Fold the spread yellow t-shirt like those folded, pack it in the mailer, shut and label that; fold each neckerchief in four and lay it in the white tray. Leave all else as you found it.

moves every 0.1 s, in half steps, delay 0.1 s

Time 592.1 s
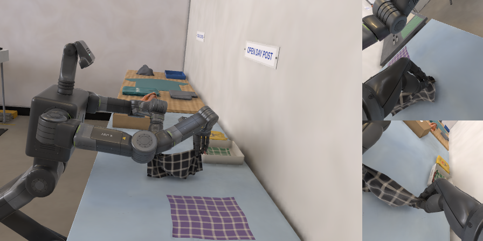C516 R526640598502600500492500600000t515537625i520551626m504548626r487547622l473549609e471614531 L474645593500600500498500600000t515464625i521449626m504448625r487453622l473451609e446620684

R492468499 L476450496500492502500e504468502
R492468497500498502500 L478452496500492500500e504470502
R494470498 L478454496500494500500
R494474498 L482460499500494500500
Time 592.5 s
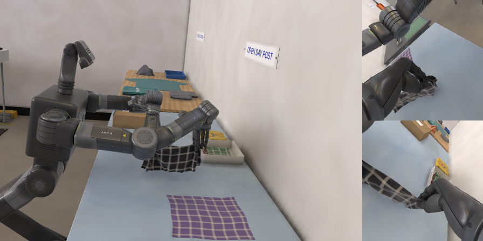C516 R525634598501600500491500600000t515537625i520551626m504548626r487547622l473549609e471611531 L470636592500600500492500600000t515464625i521449626m504448625r487453622l473451609e446614685

R496480500 L486470499
hold
R498494498i500488495 L496494498
R498498498
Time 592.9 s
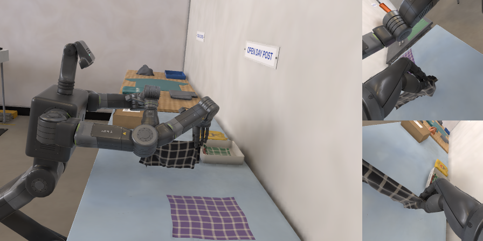C516 R524631598500600500490500600000t515537625i520551626m504548626r487547622l473549609e471609532 L468631592500600500490500600000t514464625i521449626m504448626r487453622l473451609e447610685

hold
hold
hold
hold
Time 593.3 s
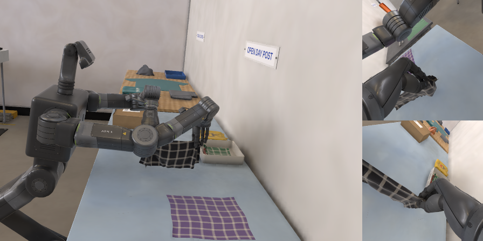C516 R524631598500600500491500600000t516538625i523551626m504547625r487547622l473549609e471609532 L468631592500600500490500600000t515464625i521449626m504448626r487453622l473451609e447610685

hold
hold
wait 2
R498498498 L496498498
R499500490 L497498490
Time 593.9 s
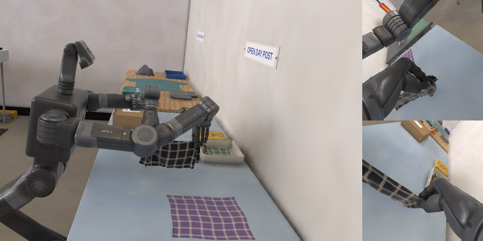C516 R524631598500600500491500600000t516538625i523551626m504547625r487547622l473549609e471609532 L468631592500600500490500600000t515464625i521449626m504448626r487453622l473451609e447610685

R500500478 L498500480
R499502466 L497502466
R499502458 L497502458
R500502454 L496502453
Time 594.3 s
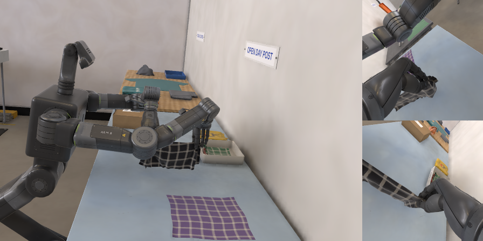C516 R525632593501600500491500600000t517538625i523551626m504547625r487547622l473549609e471610529 L468632588500600500490500600000t514464625i521449626m504448626r487453622l473451609e449610682

R500502452 L496504453
R500502454 L496504453
R500504454 L496504453
R502502454 L496502453
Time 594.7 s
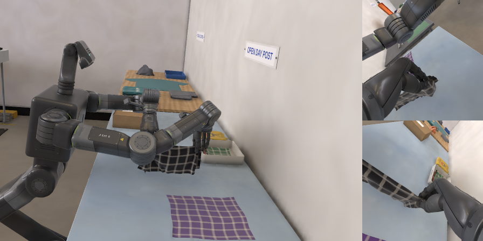C516 R525632584500600500491500600000t517538625i523551626m504547625r487547622l473549609e471612522 L468632579500600500490500600000t514464625i521450626m504448626r487453622l473451609e453610675

R502502454 L496504455
R501500464 L495502463
R500502476 L496502476
R498508496498498500500 L494508496496500500500
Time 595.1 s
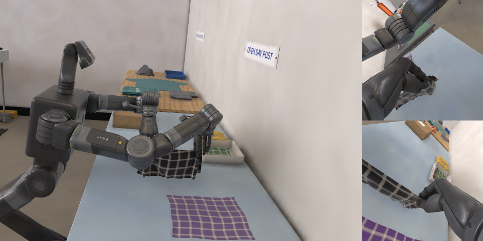C516 R526633576500600500491500600000t517538625i523551626m504547625r487547622l473549609e470614517 L469633570500600500490500600000t514464625i521450626m504448626r487453622l473451609e456610667

R499516512496500500500 L493518513494500500500
R498528530494500500500e502502518 L494528530490500499500e480528543
R497534538492500499500 L493534538488500499500
R497536542490500499500 L493538542488500499500
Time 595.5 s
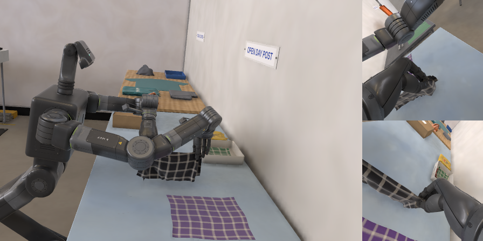C516 R525638579500600497490503599000t517538625i523551626m504547625r487547622l473549609e470615517 L468637573501600496490504599000t514464625i521450626m504448626r487453622l473451609e454613670

R495536542490500499500 L490538543488500499500
R496534544492500497500 L492536544486500499500
R496534544492500497500 L492538546486500499500
R496534544490500497500 L492536544486500501500
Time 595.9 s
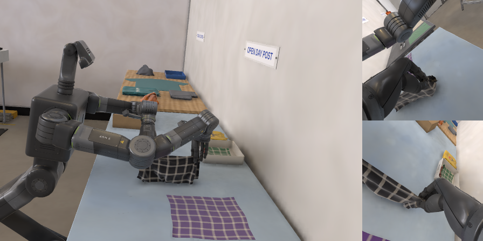C516 R525645587501600491490509599000t517538625i523551626m504547625r487547622l473549609e470616523 L468645581502599487490513599000t514464625i521450626m504448626r487453622l473451609e447621681

R497536542490500499500 L490536543486500501500
R496536544490500499500 L492538544486500499500
R497536542492500497500 L492538544488500499500
R495536542492500497500 L493536542488500499500
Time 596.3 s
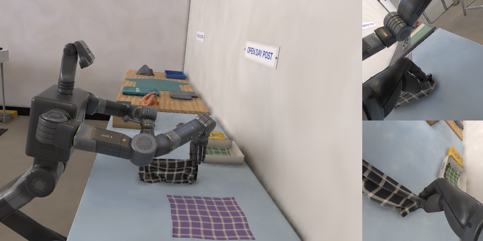C516 R524653595501599484490516598000t517538625i523551626m504547625r487547622l473549609e470618531 L467653589503597478490522597000t514464625i521450626m504448626r487453622l473451609e437629691

R495536542492500497500 L491536541488500499500
R497534542492500499500 L491538541488500499500
R497534542494500498500e498490548 L492538544492500501500
R497534542494500498500e496486548 L492536544494500501500
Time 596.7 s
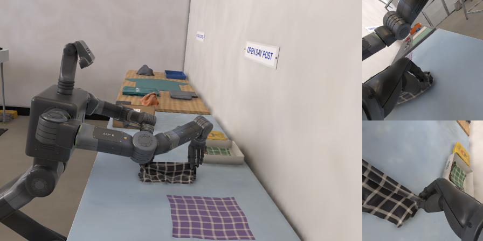C516 R523660603501598479491521597000t517538625i523551626m504547625r487547622l473549609e470618540 L466660597504595470491530595000t514464625i521450626m504448626r487453622l473451609e427634699

R497532540e494486548 L493534542494500500500
R497524534498500500500e492490546 L493528532
R498514522e493490534 L494520524496500500500
R499506510498500498500
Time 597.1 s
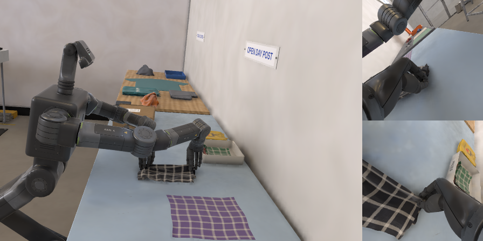C516 R522666611502597476491524597000t517538625i523551626m504547625r487547622l473549609e468616548 L465666605504594467491534594000t514464625i521450626m504448626r487453622l473451609e418636704

L496502504
hold
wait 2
Rt500517493i497491496m500497498r500502500l499502500 Lt502483494i499509496m500503498r500499500l499498500
Rt499506497i498500499m500506500r500508501l499505500 Lt502493497i500499499m500496499r500492500l499494500
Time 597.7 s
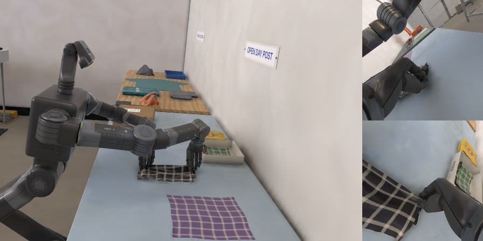C516 R522667612502597475491525596000t517538625i523551626m504547625r487547622l473549609e468616550 L465667606504594466491535593000t514464625i521450626m504448626r487453622l473451609e416636705

Rt499494499i499513501m500515500r499515500l499517501 Lt501505499i500488501m500489500r500485500l499485501
Rt499489500i499515501m500517500r500518501l500518500 Lt501510500i500485500m500488500r500485500l500484500
Rt499487500i499513499m500513500r501511499l501512500 Lt501512501i500486500m500489500r501489499l500491500
Rt499493500i499505499r501505499l501505499 Lt500506501i500493500m500495500r501494499l501494499
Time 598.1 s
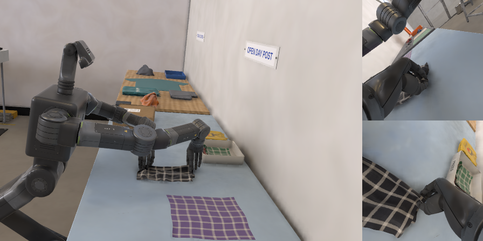C516 R522667611503597475491525596012t515534624i522562627m504560625r487562622l472563610e468615550 L465667606503594466491535593013t515467624i521440626m504438625r487439622l472438610e416636705

Rt500498500i500501499m500502500 Li500498500m500499500
Rr500501500l500501500
hold
hold
hold
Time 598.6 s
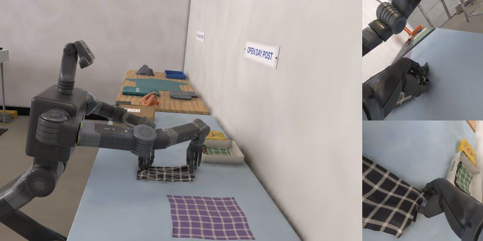C516 R522667612503597475491525596024t515527624i521567625m504566625r488567621l472569609e468615551 L465667606504594466491535593025t515473625i521433625m504434625r488433621l473432609e416636705

hold
R496498500504500500500 L498498500504500500500
R496500504512500501500 L498500502512500501500
R497502508520500502500e504510480 L498500506520502502500
R497502514526500502500e504510474 L497500512528500502500
R494498522528500502500e504510474 L497498518532500503500
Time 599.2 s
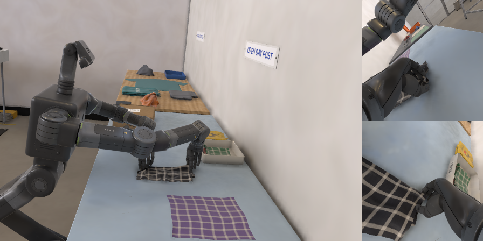C516 R522667613502598482491518598024t515527624i521567625m504566625r488567621l472569609e468617548 L464668607503596472491528596025t515473625i521433625m504434625r488433621l473432609e418635705

R492498527528500502500e502516480 L496496524530500500500e522470496
R491496533526502502500e499514492 L498496528526500500500e516472501
R489494541520504502500e498506504 L497494534520500502500
R489492537514506501500e496500504 L495492532514498503500
